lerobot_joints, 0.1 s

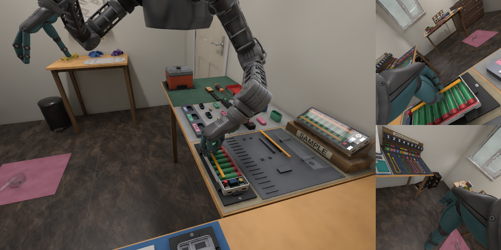R joints 49 18 -50 111 22 -105 54, 529 -36 313, 0 0 -100, 100 0 0, 96, tips 15 -12 123, 21 106 124, 4 106 125, -13 107 122. L joints -37 16 38 112 68 -67 -65, 274 456 39, 5 -1 -100, -86 50 -5, 6, tips 15 -36 124, 23 -57 125, 6 -57 126, -10 -41 60. Torso joints 455. Base. Camera 659 715 431, -61 -58 -53, -69 73 0
{"right_j1.pos": 49.1, "right_j2.pos": 18.1, "right_j3.pos": -49.5, "right_j4.pos": 111.3, "right_j5.pos": 21.6, "right_j6.pos": -104.5, "right_j7.pos": 54.3, "right_grip.pos": 100, "right_thumb_x.pos": 14.9, "right_thumb_y.pos": -12.0, "right_thumb_z.pos": 123.1, "right_index_x.pos": 21.1, "right_index_y.pos": 105.6, "right_index_z.pos": 124.2, "right_middle_x.pos": 3.9, "right_middle_y.pos": 106.3, "right_middle_z.pos": 125.3, "right_ring_x.pos": -12.5, "right_ring_y.pos": 106.7, "right_ring_z.pos": 121.6, "left_j1.pos": -37.2, "left_j2.pos": 15.6, "left_j3.pos": 37.7, "left_j4.pos": 112.4, "left_j5.pos": 67.6, "left_j6.pos": -67.2, "left_j7.pos": -64.7, "left_grip.pos": 6, "left_thumb_x.pos": 14.7, "left_thumb_y.pos": -36.2, "left_thumb_z.pos": 124.2, "left_index_x.pos": 23.4, "left_index_y.pos": -56.5, "left_index_z.pos": 125.4, "left_middle_x.pos": 6.5, "left_middle_y.pos": -57.2, "left_middle_z.pos": 125.8, "left_ring_x.pos": -9.8, "left_ring_y.pos": -41.3, "left_ring_z.pos": 60.2, "t1.pos": 455.4, "forward.pos": 0.0, "left.pos": 0.0, "turn_left.pos": 0.0}

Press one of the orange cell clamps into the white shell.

{"right_j1.pos": 49.1, "right_j2.pos": 18.1, "right_j3.pos": -49.5, "right_j4.pos": 111.3, "right_j5.pos": 21.6, "right_j6.pos": -104.5, "right_j7.pos": 54.3, "right_grip.pos": 100, "right_thumb_x.pos": 14.9, "right_thumb_y.pos": -12.0, "right_thumb_z.pos": 123.1, "right_index_x.pos": 21.1, "right_index_y.pos": 105.6, "right_index_z.pos": 124.2, "right_middle_x.pos": 3.9, "right_middle_y.pos": 106.3, "right_middle_z.pos": 125.3, "right_ring_x.pos": -12.6, "right_ring_y.pos": 106.7, "right_ring_z.pos": 121.6, "left_j1.pos": -37.2, "left_j2.pos": 15.6, "left_j3.pos": 37.7, "left_j4.pos": 112.4, "left_j5.pos": 67.6, "left_j6.pos": -67.2, "left_j7.pos": -64.7, "left_grip.pos": 11, "left_thumb_x.pos": 14.7, "left_thumb_y.pos": -33.3, "left_thumb_z.pos": 124.2, "left_index_x.pos": 23.4, "left_index_y.pos": -59.5, "left_index_z.pos": 125.4, "left_middle_x.pos": 6.5, "left_middle_y.pos": -60.2, "left_middle_z.pos": 125.8, "left_ring_x.pos": -9.8, "left_ring_y.pos": -41.3, "left_ring_z.pos": 60.1, "t1.pos": 455.4, "forward.pos": -0.1, "left.pos": -0.1, "turn_left.pos": 0.0}
